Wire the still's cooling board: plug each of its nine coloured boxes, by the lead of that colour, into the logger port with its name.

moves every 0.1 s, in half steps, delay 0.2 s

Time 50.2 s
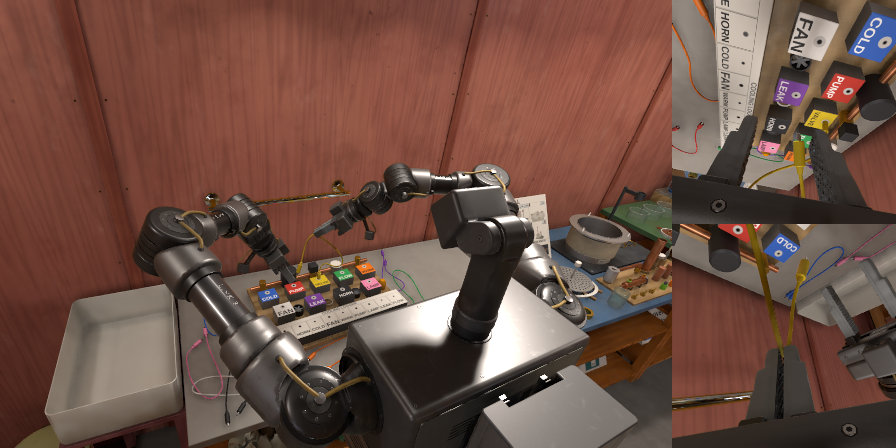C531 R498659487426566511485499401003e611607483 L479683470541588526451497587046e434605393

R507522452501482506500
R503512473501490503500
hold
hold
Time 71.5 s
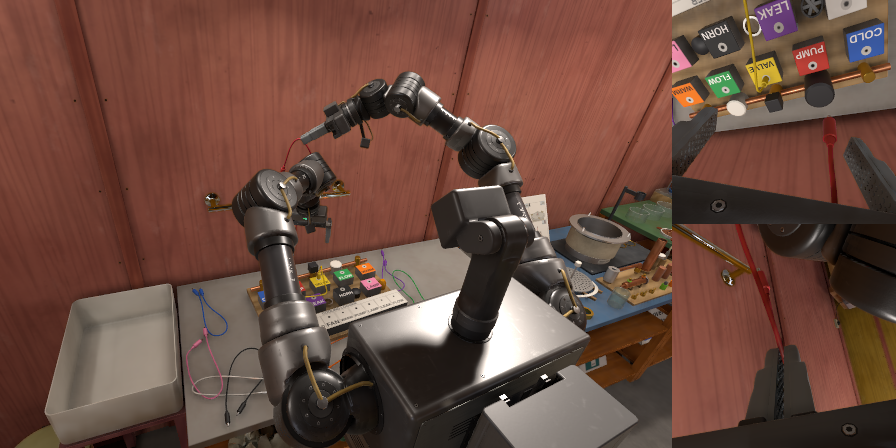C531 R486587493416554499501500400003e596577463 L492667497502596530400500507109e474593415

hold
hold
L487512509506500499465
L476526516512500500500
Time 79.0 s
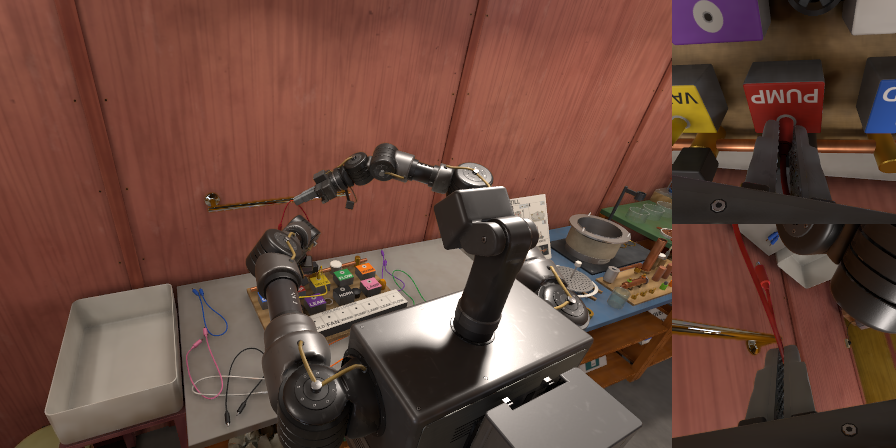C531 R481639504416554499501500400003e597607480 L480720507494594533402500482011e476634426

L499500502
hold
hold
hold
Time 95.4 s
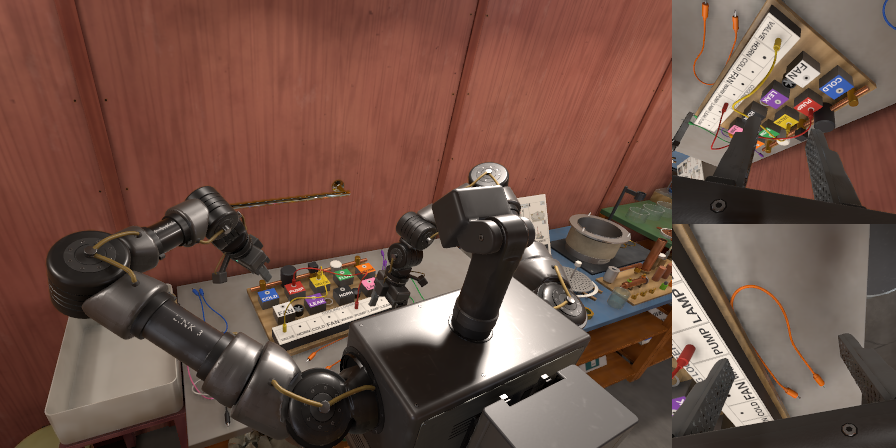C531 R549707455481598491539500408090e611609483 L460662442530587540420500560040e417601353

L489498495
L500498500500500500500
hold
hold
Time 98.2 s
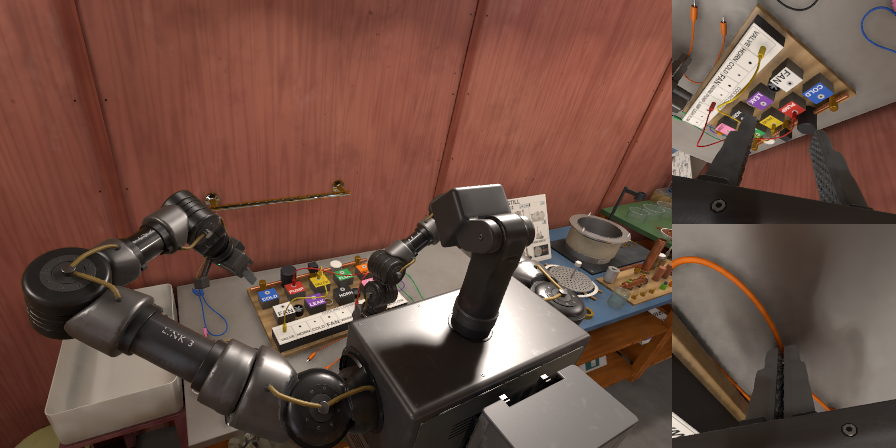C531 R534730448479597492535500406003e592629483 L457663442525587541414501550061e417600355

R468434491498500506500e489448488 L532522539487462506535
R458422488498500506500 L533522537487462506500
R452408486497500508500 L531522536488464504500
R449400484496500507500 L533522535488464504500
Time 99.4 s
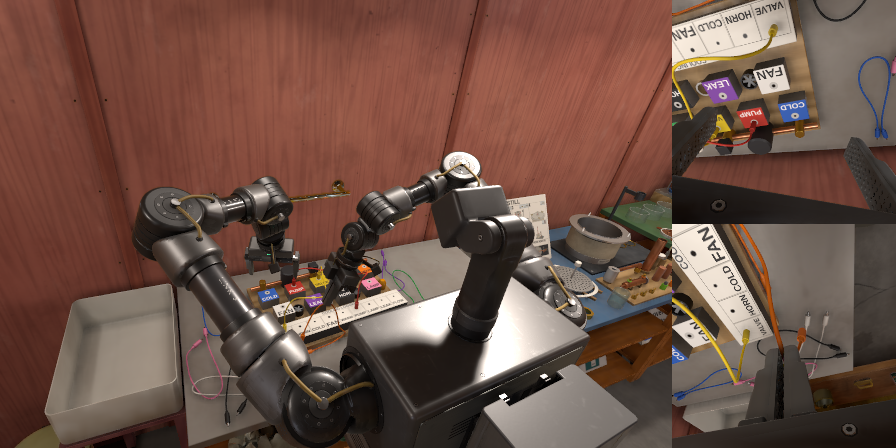C531 R507679441466593488535500406003e586597472 L471672458499596530400499500110e437593389

R464388501496502510500e509446470 L502500501
R466386505496504510500e512446470
R471382505498504511500e515448469
R477380509498504511500e520452472
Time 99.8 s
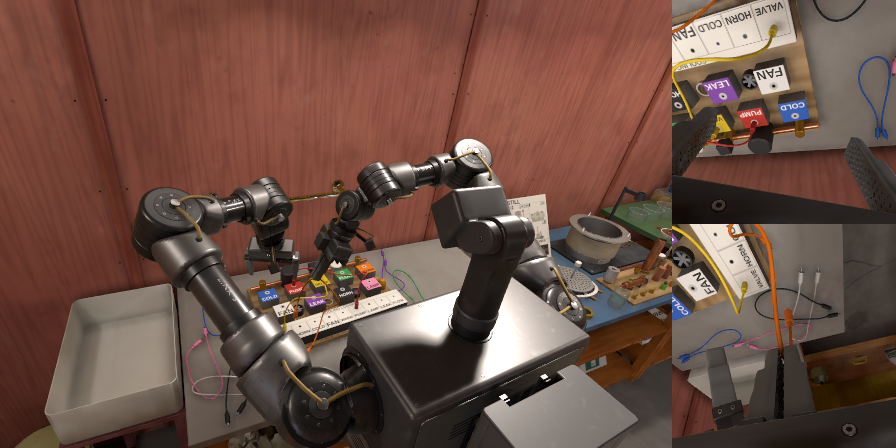C531 R499657440460591486534500406003e587587467 L471672458499595530400499500110e437593389

R483382515497504512500e522454473
R482380524496508514500
R477384533496510514500
R468398544497512517500
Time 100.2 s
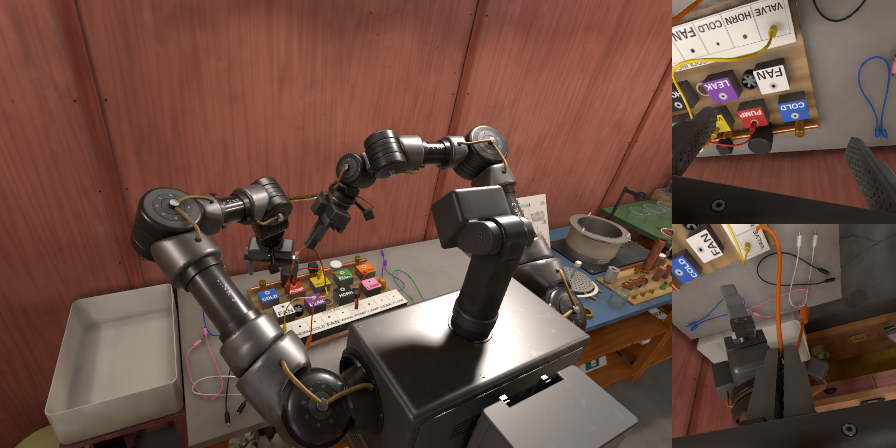C531 R495634443453587486531501405003e590577461 L471672458499595530400499500110e437593389

R460410553495512518500
R453418563496514521500
R454424570498514522500
R450430575497516524500
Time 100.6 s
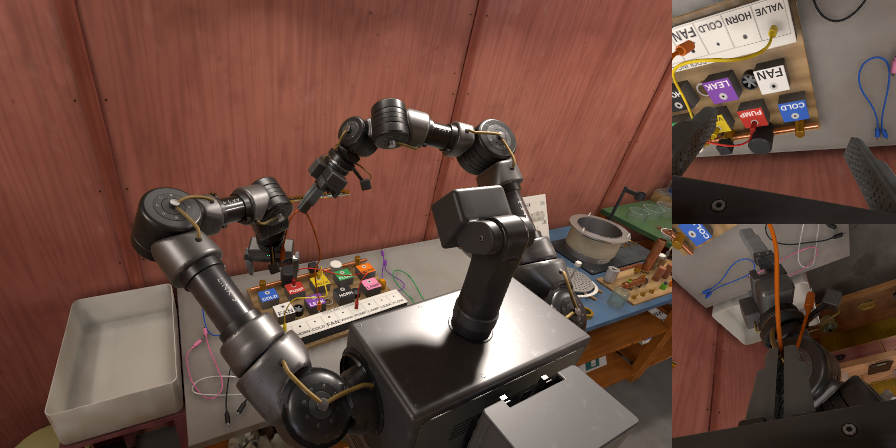C531 R487612453441580487522501403003e591572457 L471672458499595530400499500110e437593389

R448438578498518525500
R444450581497518527500
R444462581498516525500
R452476572498514522500
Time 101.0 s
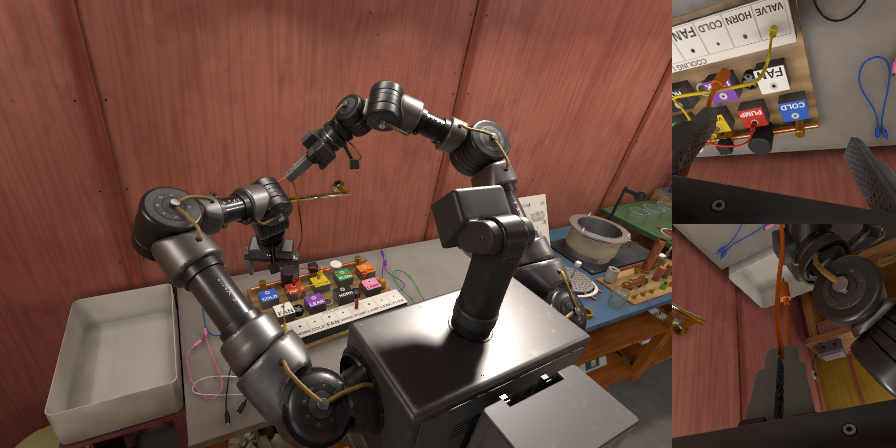C531 R478601466430571492512502401003e588573456 L471672458499595530400499500110e437593389

R462482561498512518500e477518502
R465486551499512516500
R470484547499510513500
R475488536500508512500
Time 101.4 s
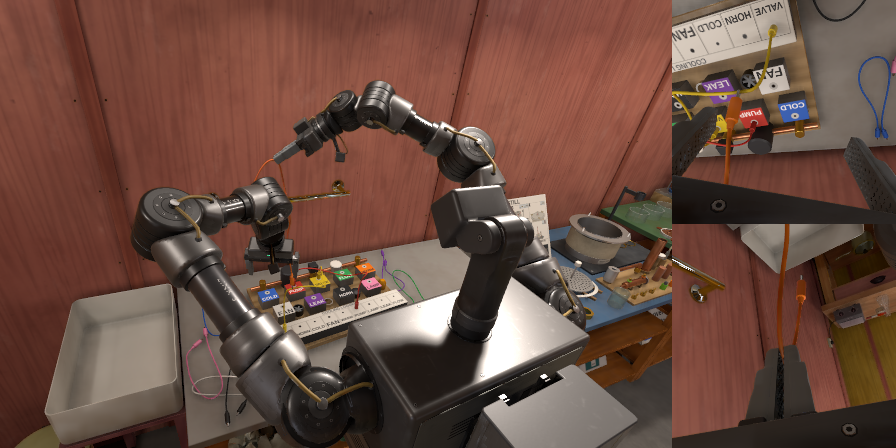C531 R469596480420560498504501400003e582577457 L471672458499595530400499500110e437593389

R481492530499506509500
R489496517
hold
hold
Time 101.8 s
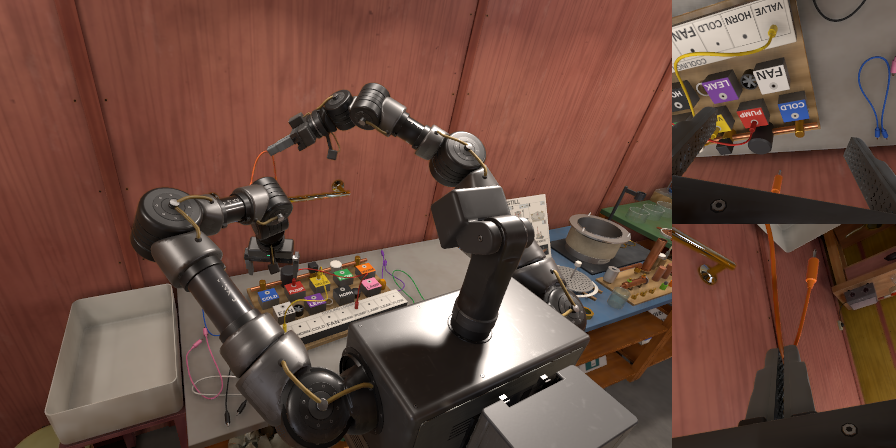C531 R465594487416555502498500400003e577580456 L471672458499595530400499500110e437593389

hold
hold
hold
hold
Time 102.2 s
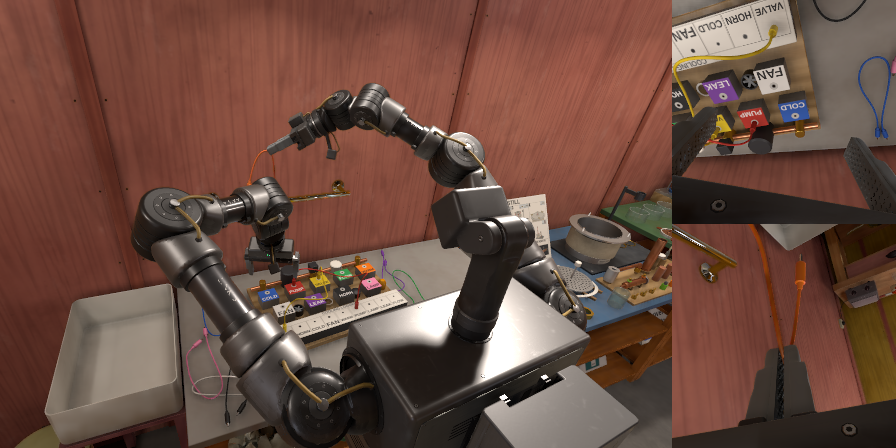C531 R465594487416554502498500400003e577580456 L471672458499595530400499500110e437593389

B500500497
B500500489
B500500475
R503498502 L503500502 B500500460
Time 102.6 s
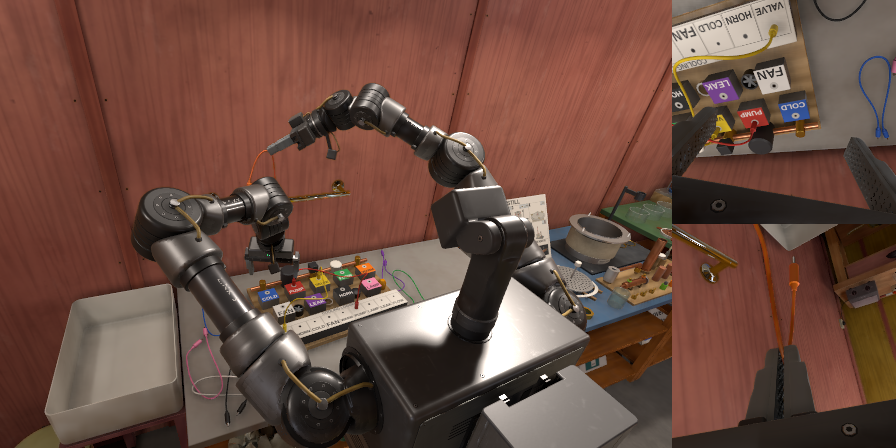C531 R465594487416555502498500400003e577580456 L471672458499595530400499500110e437593389

R507498504 B500500447
R508500505 L507500504 B500500438
R506500502 B500500429
L503498499 B500500425
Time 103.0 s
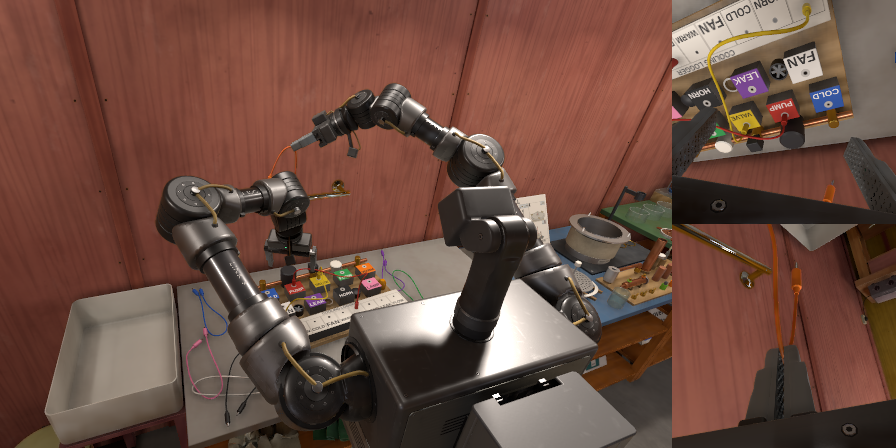C531 R483594499417555512485500401003e588580455 L485672470503595530401499513110e442593402

R504498498 L503498499 B500500423
R503498499502502501500 B500500424
R501498498 B500500426
B500500433
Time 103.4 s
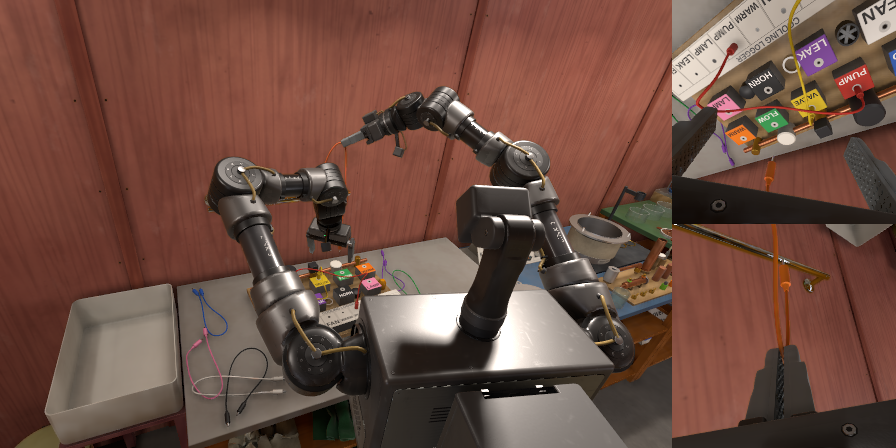C531 R518594514422554530464500407003e610580449 L514672485509595528406499534110e456593428

B500500442
L497500498 B500500453
R494500498 B500500466
L494500498 B500500480
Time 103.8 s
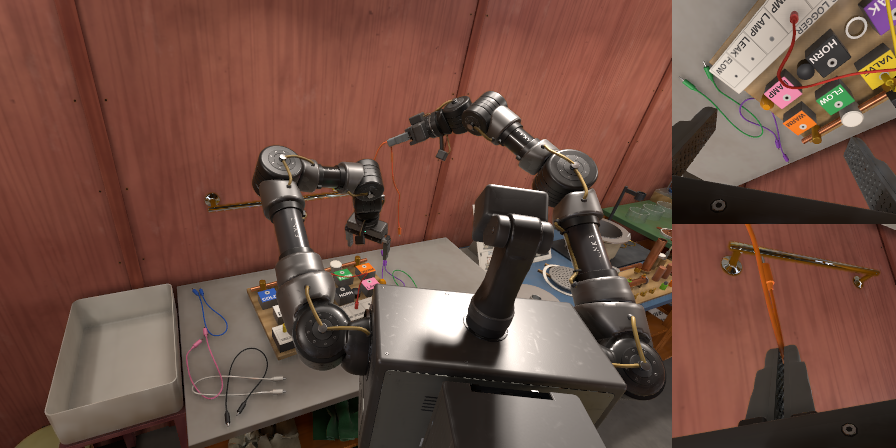C531 R551594521429554545447501415003e630580439 L541672493514596526414499551110e475593449

R493500500
R493500500 L494500498
R494500498500498500500
hold
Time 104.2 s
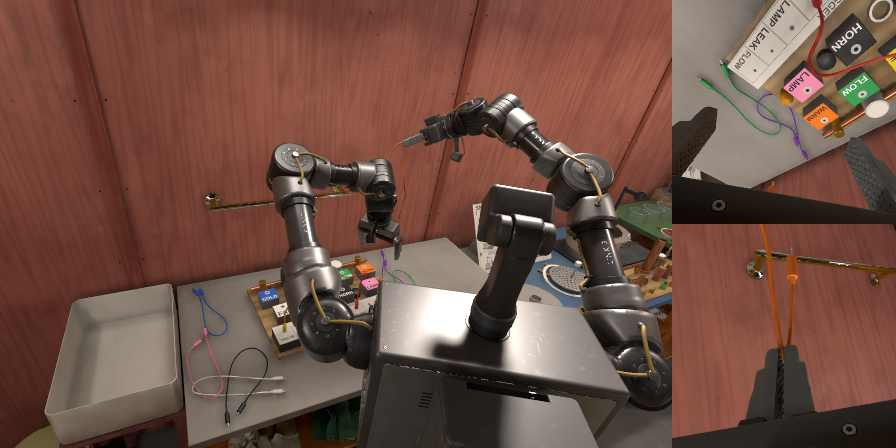C531 R559594522431554549443501418003e636580434 L548672494516595525416499555110e481593455

hold
hold
hold
hold
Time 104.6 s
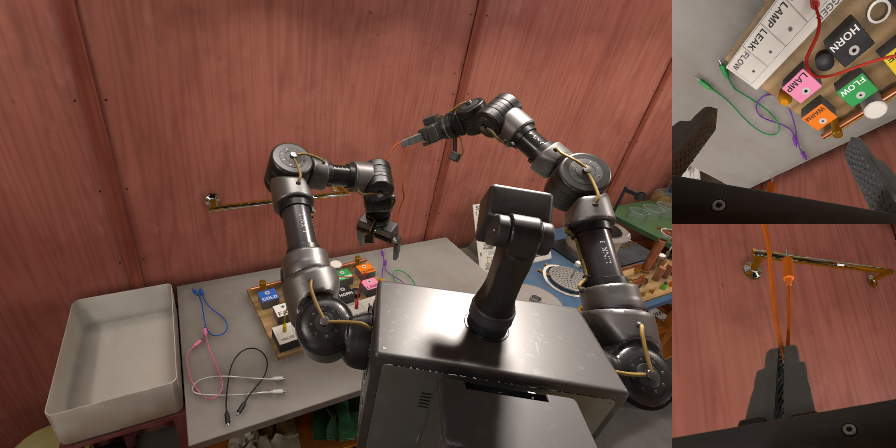C531 R558594522431554548443501418003e636580435 L548672494516595525416499555110e481593455

hold
hold
L516500527
L528502553500498500500
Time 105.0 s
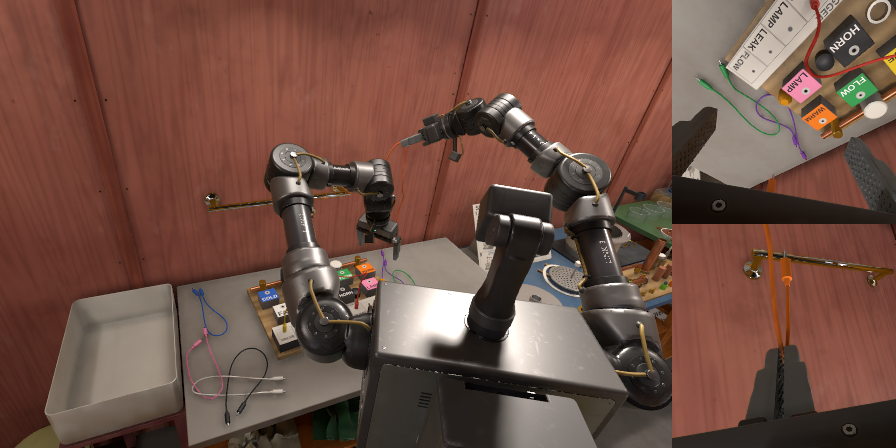C531 R558594522431554548443501418003e636580435 L547672494516595525416499555110e481593455

L536504570
L534504566
L527500555
L521500542501498498500
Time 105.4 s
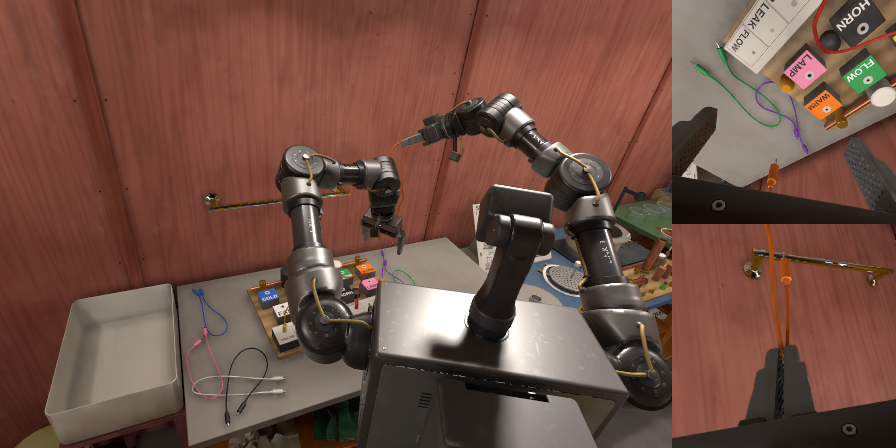C531 R558594522431554548443501418003e636580435 L553673504515596525416499554110e487595458

L518500535
L516500534
L517500537e537500505
L517502537
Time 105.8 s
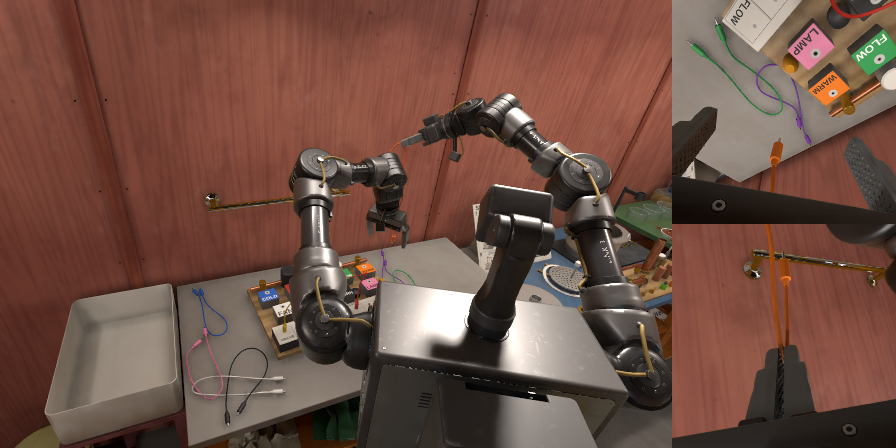C531 R558594521431554548443501418003e636580435 L557673512516595525416500554110e495597460

L518500535500498500500
L516500531
L512500519
hold
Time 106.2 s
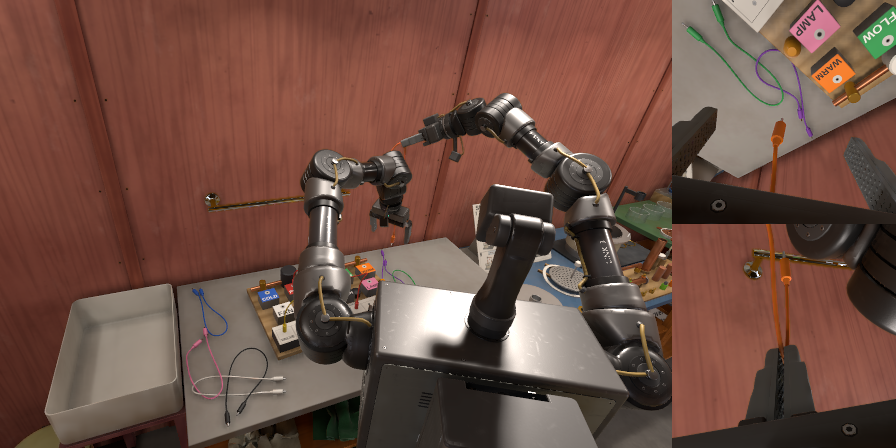C531 R558594522431554548443501418003e636580435 L561673520516596525415500553110e504598461

hold
hold
hold
L505510508508500495460
